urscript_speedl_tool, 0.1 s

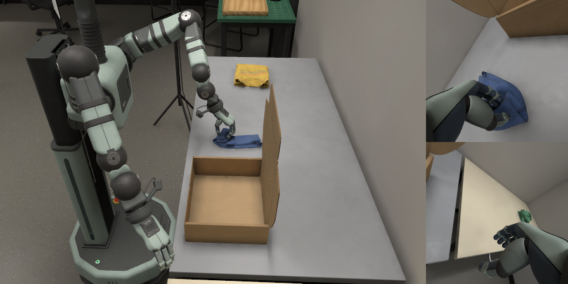R -132 782 531, 0 100 1, 66 1 -75, 50, tips 13 8 104, 17 70 105, 3 71 105, -11 71 102. L 39 888 1154, -13 99 4, -96 -14 23, 21, tips 12 -23 104, 18 -56 105, 3 -56 105, -11 -56 102. Base. Camera 1702, 0 63 78, 100 0 0

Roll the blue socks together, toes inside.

speedl(in_tool([0.000, 0.000, 0.000, 0.00, 0.00, 0.00]), a=5) # right
rq_move(98) # right
set_thumb([0.000, 0.000, 0.000]) # right
set_index([0.000, 0.000, 0.000]) # right
set_middle([0.000, 0.000, 0.000]) # right
set_ring([0.000, 0.000, 0.000]) # right
speedl(in_tool([-0.003, 0.008, 0.008, 0.29, 0.00, 0.00]), a=5) # left
rq_move(179) # left
set_thumb([0.000, 0.014, -0.001]) # left
set_index([0.000, -0.017, 0.000]) # left
set_middle([0.000, -0.016, 0.000]) # left
set_ring([0.000, -0.017, 0.000]) # left
set_base([0.000, 0.000, 0.00])
